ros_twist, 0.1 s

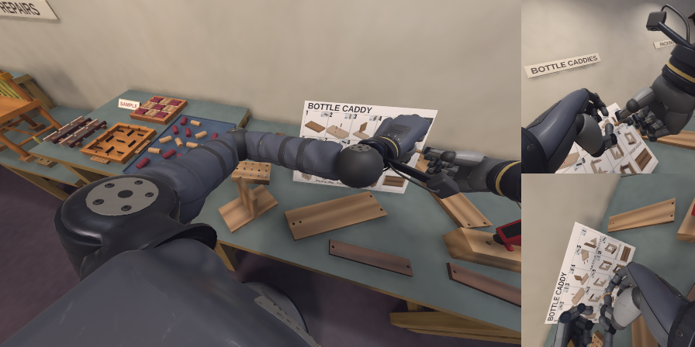R 577 -47 281, 23 93 -29, 67 -37 -64, 0, tips 17 36 106, 19 54 108, 6 45 62, -10 42 56, -22 42 51. L 564 -28 298, 67 -35 -65, -71 -6 -70, 6, tips 17 -32 106, 18 -63 108, 7 -43 74, -10 -41 66, -22 -39 60. Base. Head 40 51. Camera 109 49 567, 48 41 -77, 64 -77 0

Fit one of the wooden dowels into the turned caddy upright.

right_twist: {linear: {x: 0.003, y: -0.025, z: -0.069}, angular: {x: -0.44, y: -0.09, z: 0.18}}
right_gripper: {position: 0.000}
right_thumb: {thumb_x: 0.000, thumb_y: 0.000, thumb_z: 0.000}
right_index: {index_x: 0.000, index_y: 0.000, index_z: 0.000}
right_middle: {middle_x: 0.000, middle_y: 0.000, middle_z: 0.000}
right_ring: {ring_x: 0.000, ring_y: 0.000, ring_z: 0.000}
right_little: {little_x: 0.000, little_y: 0.000, little_z: 0.000}
left_twist: {linear: {x: -0.033, y: 0.130, z: -0.003}, angular: {x: 0.29, y: 0.24, z: -0.17}}
left_gripper: {position: 0.006}
left_thumb: {thumb_x: 0.000, thumb_y: 0.000, thumb_z: 0.000}
left_index: {index_x: 0.000, index_y: 0.000, index_z: 0.000}
left_middle: {middle_x: 0.000, middle_y: 0.000, middle_z: 0.000}
left_ring: {ring_x: 0.000, ring_y: 0.000, ring_z: 0.000}
left_little: {little_x: 0.000, little_y: 0.000, little_z: 0.000}
cmd_vel: {linear: {x: 0.000, y: 0.000}, angular: {z: 0.00}}
head: {pan: 0.00, tilt: 0.00}
